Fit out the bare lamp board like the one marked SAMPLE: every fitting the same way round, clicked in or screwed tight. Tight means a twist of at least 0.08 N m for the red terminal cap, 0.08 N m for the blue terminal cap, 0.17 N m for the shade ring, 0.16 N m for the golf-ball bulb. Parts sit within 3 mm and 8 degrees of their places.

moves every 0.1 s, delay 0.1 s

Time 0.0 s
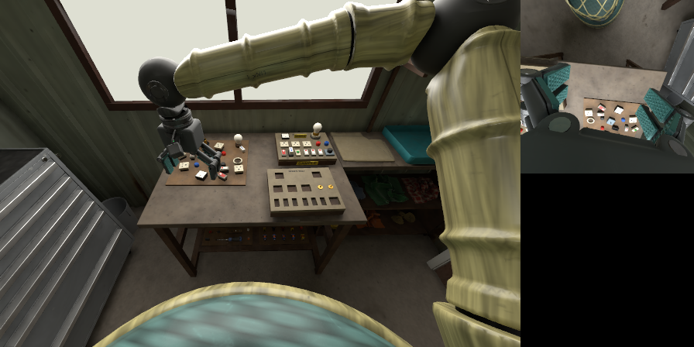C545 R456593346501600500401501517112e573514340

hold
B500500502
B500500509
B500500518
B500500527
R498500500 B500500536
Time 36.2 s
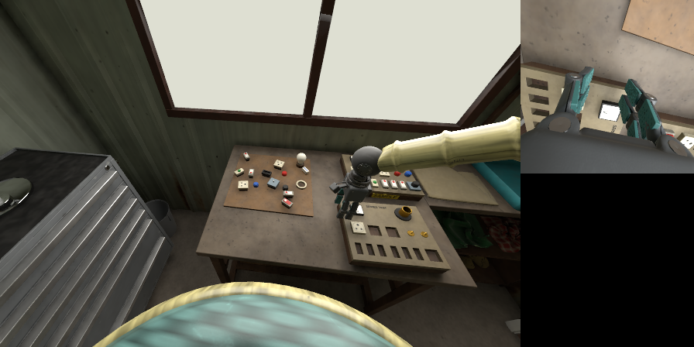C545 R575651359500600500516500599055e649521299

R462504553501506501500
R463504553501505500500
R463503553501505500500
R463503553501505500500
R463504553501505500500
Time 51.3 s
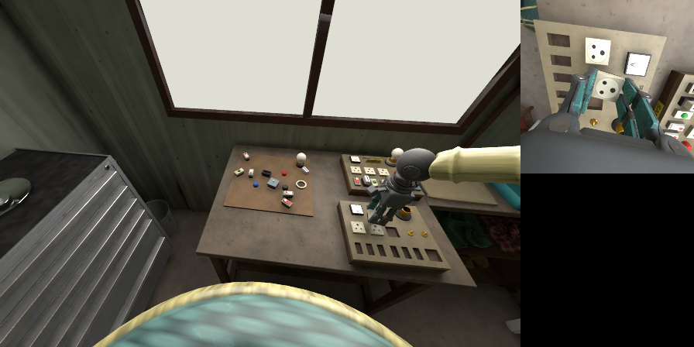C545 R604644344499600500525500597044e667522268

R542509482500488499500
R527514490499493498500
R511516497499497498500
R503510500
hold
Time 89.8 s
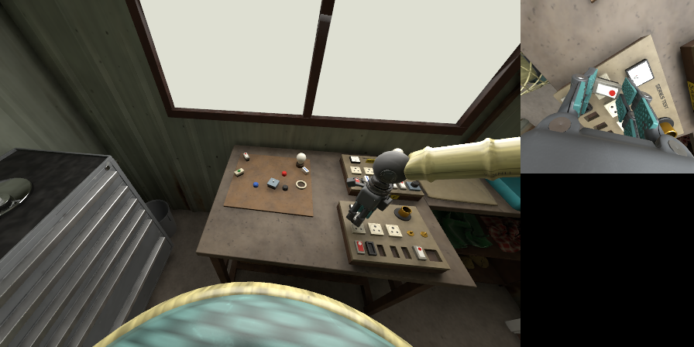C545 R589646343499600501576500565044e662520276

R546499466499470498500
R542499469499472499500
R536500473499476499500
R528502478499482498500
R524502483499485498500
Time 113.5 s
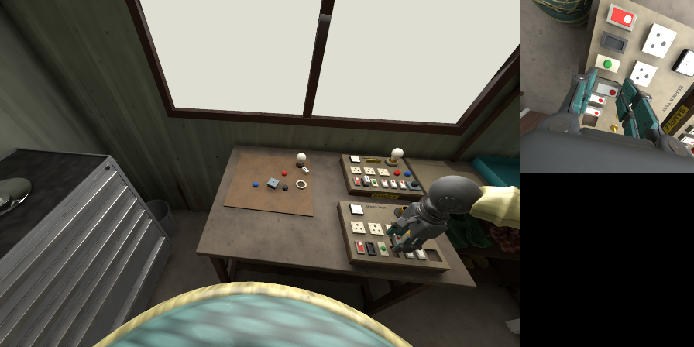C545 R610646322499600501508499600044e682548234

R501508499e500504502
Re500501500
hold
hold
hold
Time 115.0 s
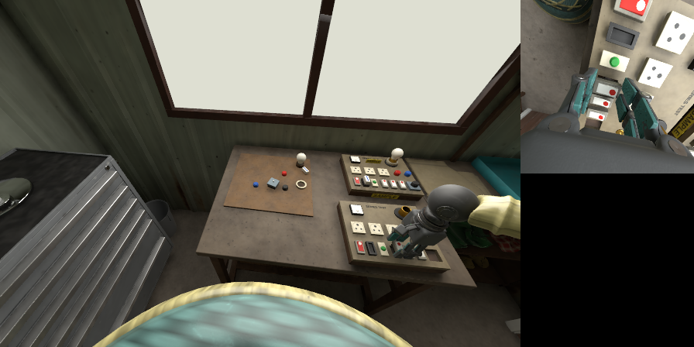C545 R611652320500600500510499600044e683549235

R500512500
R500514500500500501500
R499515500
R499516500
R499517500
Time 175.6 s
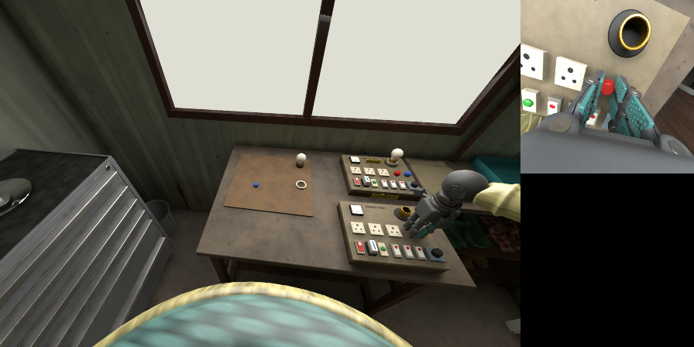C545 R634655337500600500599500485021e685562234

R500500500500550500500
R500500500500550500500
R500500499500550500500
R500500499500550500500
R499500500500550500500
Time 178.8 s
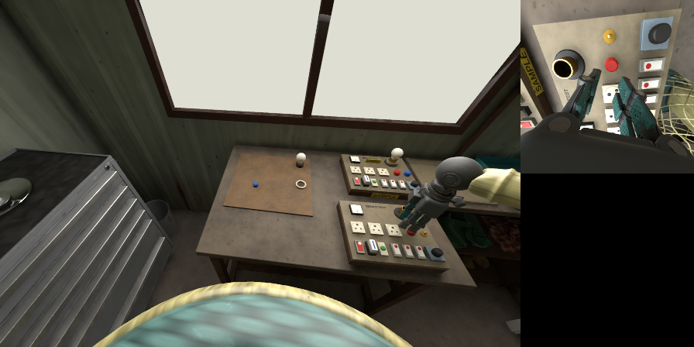C545 R621646343500600499457499410032e680549250

R439504528500491500500e477474568
R440505528500491501500
R441505528501492501500
R441504528501492501507
R440504527501491501500e464491559
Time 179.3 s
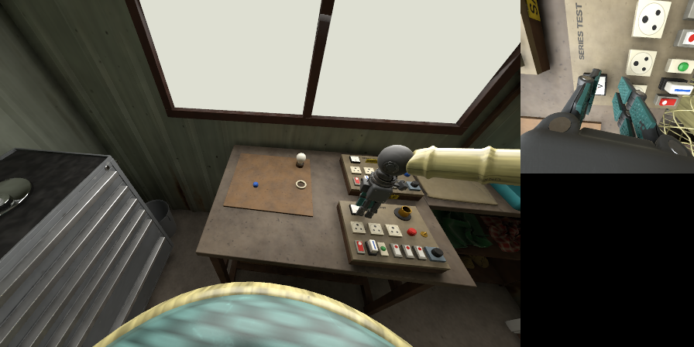C545 R592649356501600499470499405032e668539281

R440505527501491501500e463496556
R441505528500492501500e460498554
R441505528500492501500e458500551
R441504528501492501500e456502547
R441504527501491501500e454505545
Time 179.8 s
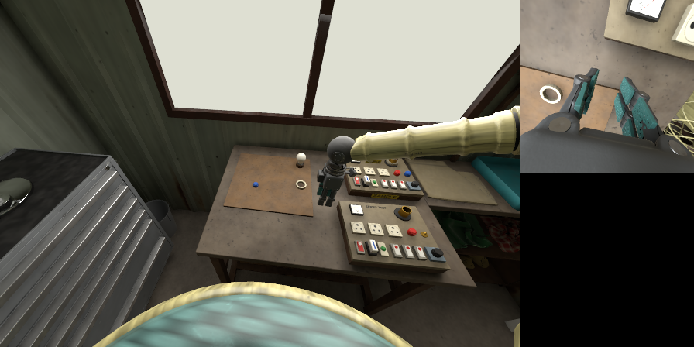C545 R560652371500600499486499401039e646536312

R441504528501491500500e454506542
R441504529501492500500
R441504528501492501500
R441505527501491501500
R441504528501491501500
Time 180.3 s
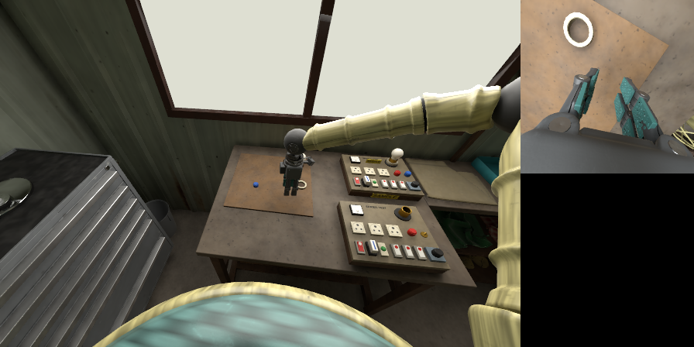C545 R528654385501600499502499400039e619539335

R443505528501492500500
R445504527501492500500e452517524
R455506521501494501500
R473510514501496501500
R489510507
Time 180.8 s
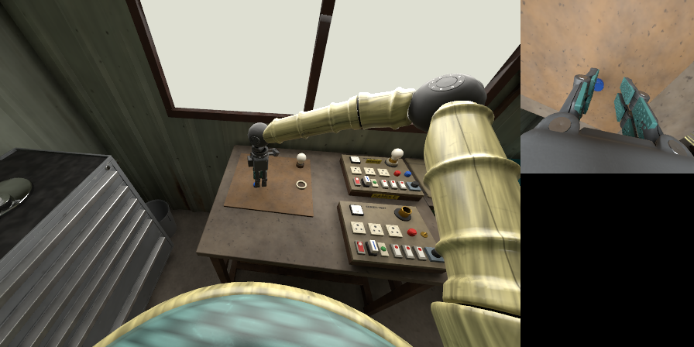C545 R497658400500600499517499401039e590548350

R498505503
hold
hold
hold
R500507501
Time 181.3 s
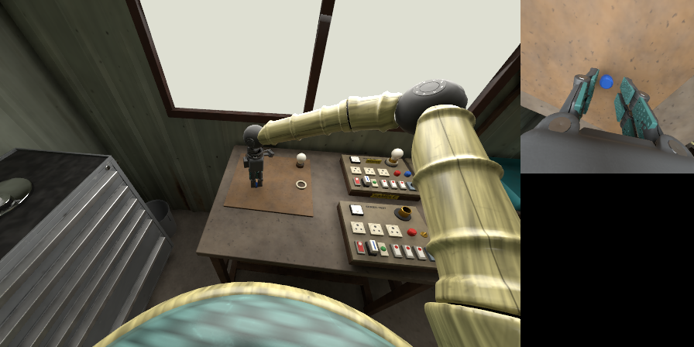C545 R495660401500600500518500402039e589549350

R500513501
R500510501
R500503501
hold
R500500499500500500477
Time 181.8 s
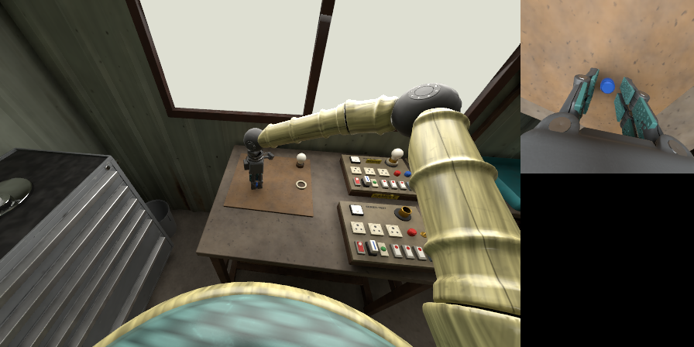C545 R495664401500600500518500402039e589552351

hold
hold
hold
hold
hold
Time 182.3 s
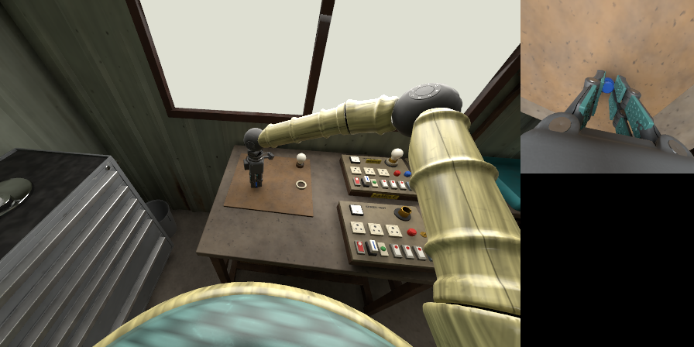C545 R495664401500600500518500402018e589551351

R500493500500500500497
R502485499500498500500
R512480495500489500500
R524481489500478500500
R539486483500466500500
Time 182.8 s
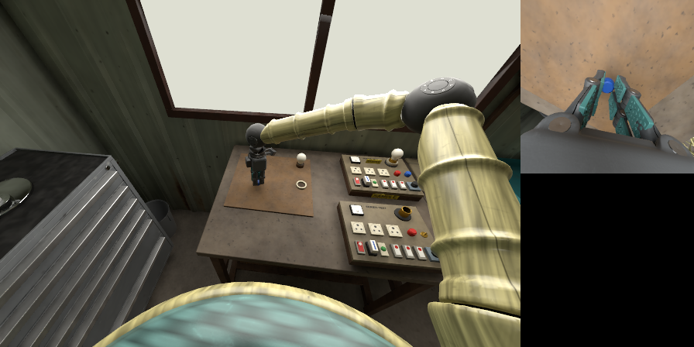C545 R499657400500600500530500404018e592548349

R551492478500457500500
R556494476500452499500
R556495476500451499500
R554495476500452499500e553503469
R554495476500453499500
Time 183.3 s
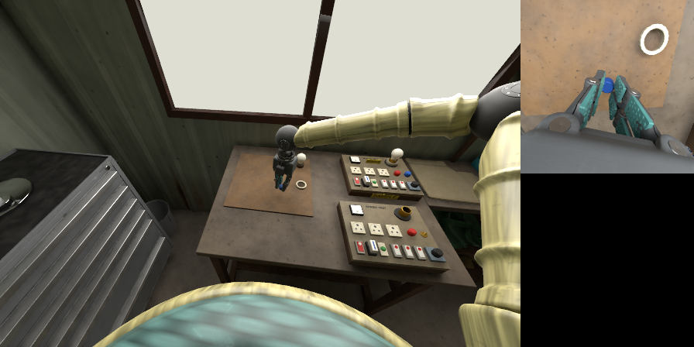C545 R530653386500600501595500467018e625546333

R553495477499454500500
R551495478499454499500
R550495478500455499500
R549496479500457499500
R550496479500458499500e539507458
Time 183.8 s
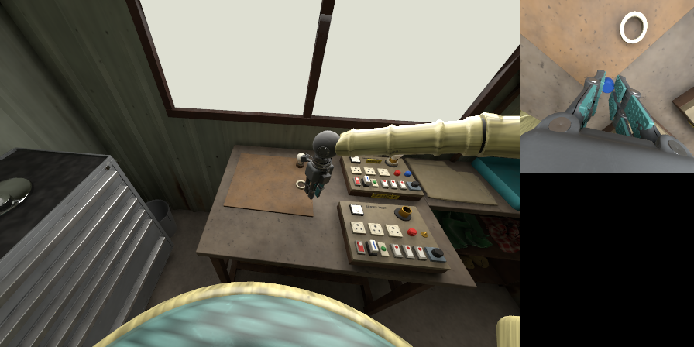C545 R555650375500600501590500543018e646546317

R549495479499457499500e538509456
R548495479499457499500
R547496479500458499500
R546496479500458499500
R546495480500459499500
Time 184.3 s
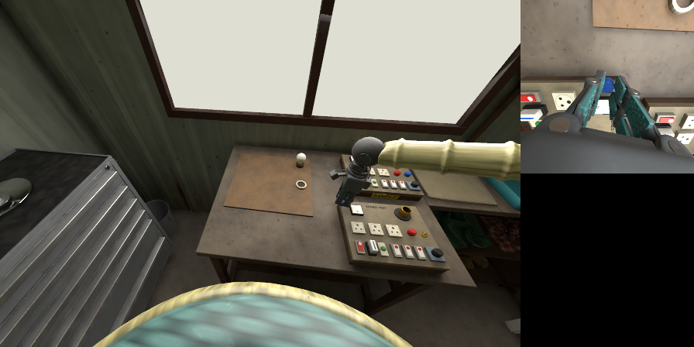C545 R581648363500600501531499595018e666550292

R545495480499460499500
R545495481499461499500
R545496480500461499500e518515453
R545496480500460499500e518517450
R544496480500460499500e514516453
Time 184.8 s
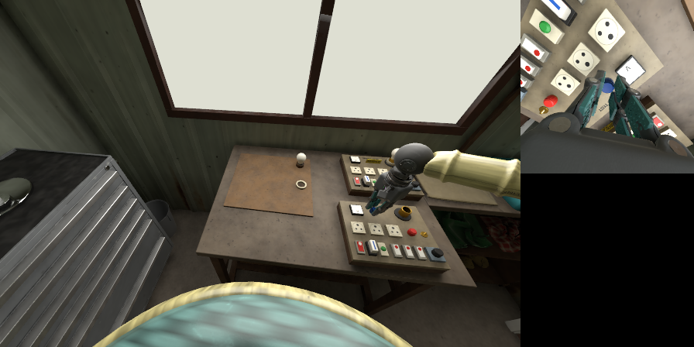C545 R609645351499600501450499586018e680558259

R544495481500461499500e511515454
R544495481499461499500e509517456
R543495481499461499500
R543496481500462499500
R541499482500464499500
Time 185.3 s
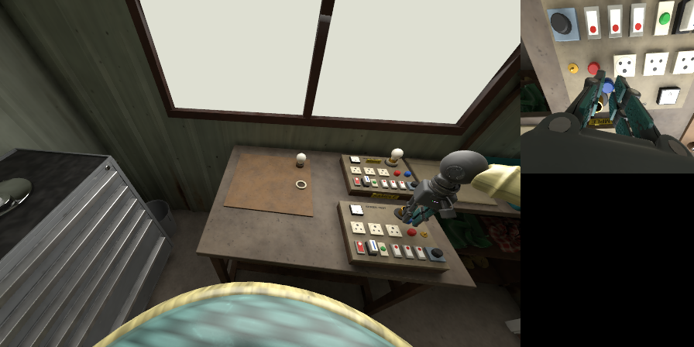C545 R631643342499600500407499536018e685565239

R538504483500467499500
R527511488500475499500
R513516495500487499500
R504514499
hold
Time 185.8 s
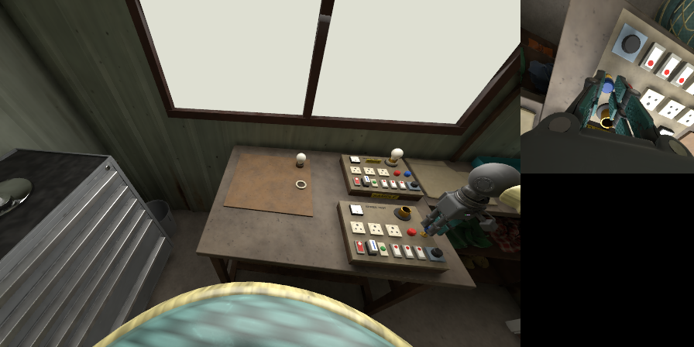C545 R645649336499600500400499492018e685573224

hold
hold
R499500500500499499500
R499501501500496500500
R499501501500494500500
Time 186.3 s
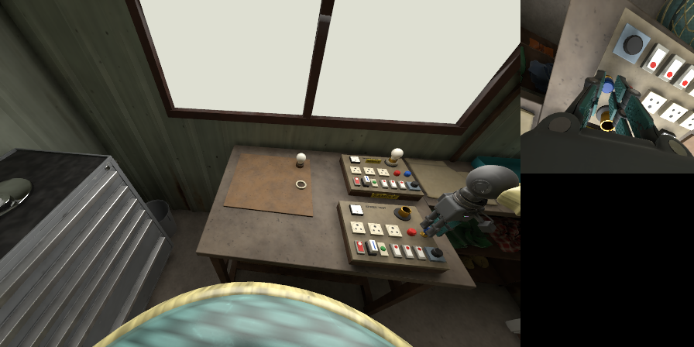C545 R645649336500600500400500491018e686573224

R499501500500495500500
R499502500
R499502500
R499503500
R499505500
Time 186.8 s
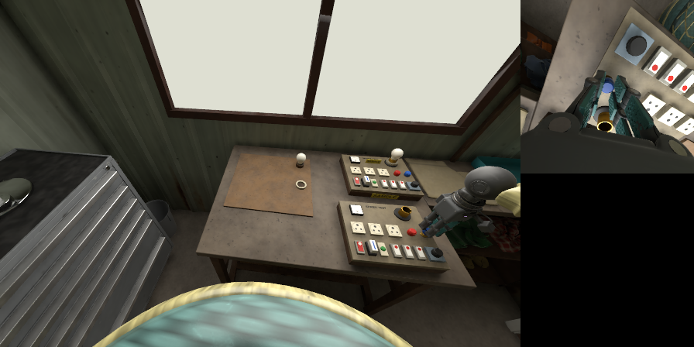C545 R645651336499600500401499486018e686573224

R500506500
hold
hold
R499500500
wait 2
R499501500
R499502500500504500500
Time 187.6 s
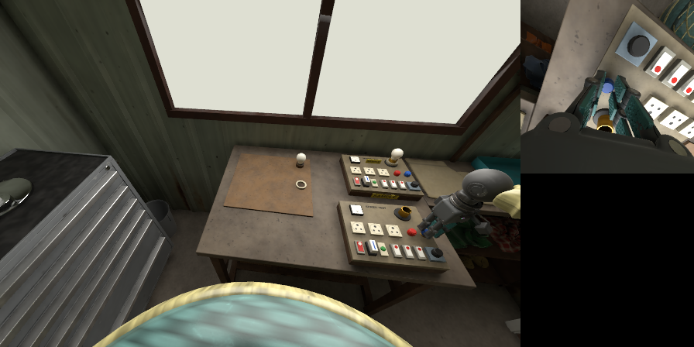C545 R645653336499600500401500486018e686573225

R499502500500522500500
R499502500500540500500
R499502500500549500500
R499502500500551501500
R499502500500551501500
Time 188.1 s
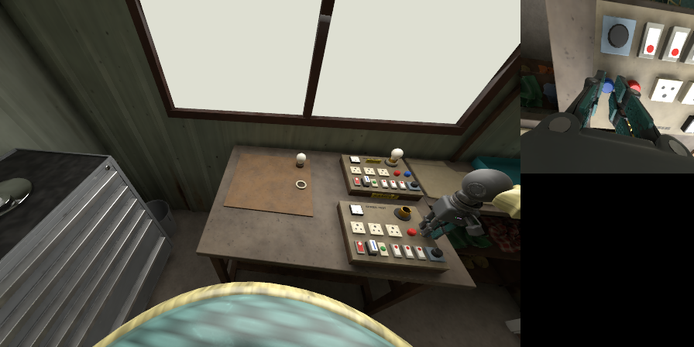C545 R645653336500600500407500536018e686573225

R499502500500551501500
R499502500500551500500
R499502500500551500500
R499502500500552501500
R499502500500552501500
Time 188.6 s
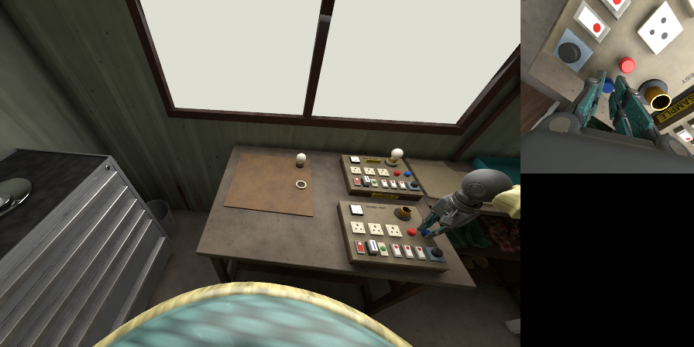C545 R645653336500600500486500599018e686573225

R499502500500551501500
R499502500500551500500
R499502500500551500500
R499502500500551501500
R499502500500551501500e501504500
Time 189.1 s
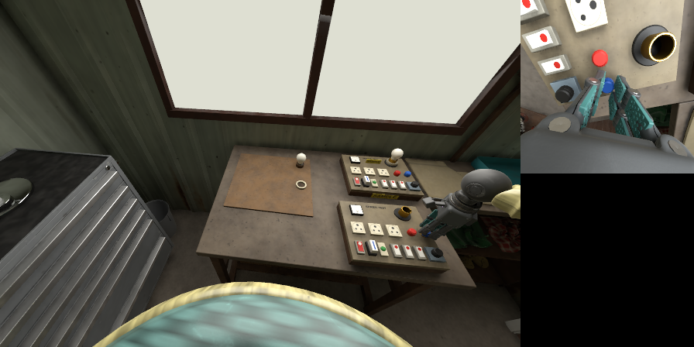C545 R645653336501600500566499575018e686572225

R499501500500551500500
R499501500500551500500
R499501500500551500500
R499501500500551501500
R499501500500551501500
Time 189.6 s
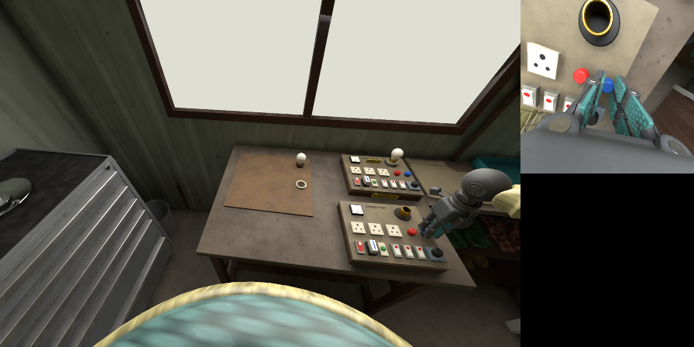C545 R645653336501600500599499488018e686573225

R499501500500552500500
R499501500500552500500
R499501500500551500500
R499501500500551500500
R499501500500551500500
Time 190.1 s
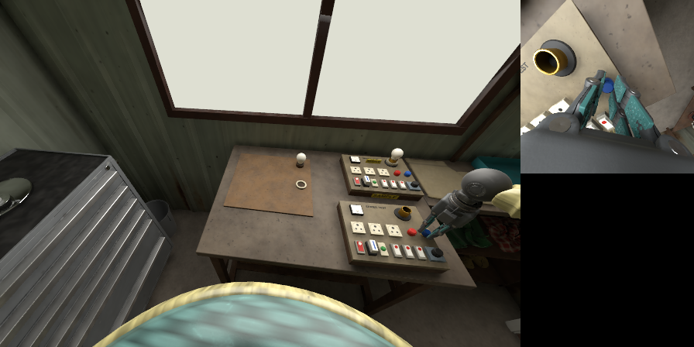C545 R645653336500600500547500412018e686573225

R499501500500551500500
R499501500500552501500
R499501500500551501500
R499501500500551500500
R499501500500546500500
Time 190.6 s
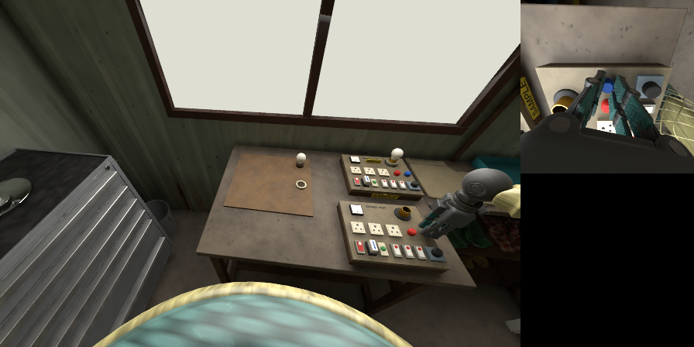C545 R645653336500600500454500411018e686573225

R499501500500528500500
hold
hold
R499501500500500500507
hold
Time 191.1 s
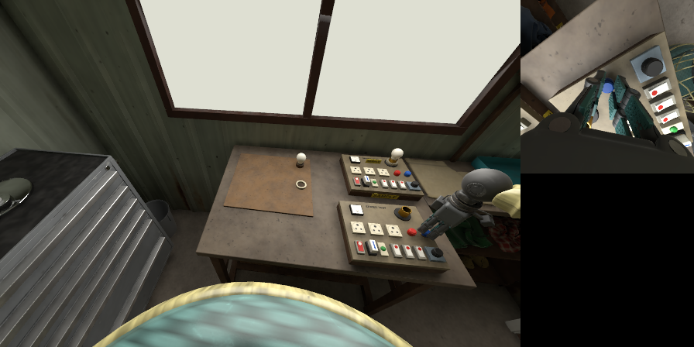C545 R645653336500600500420500439018e686573225

R499500500500500500507
R500497500
R499494500
R499495500500487500500
R499497500500467500500
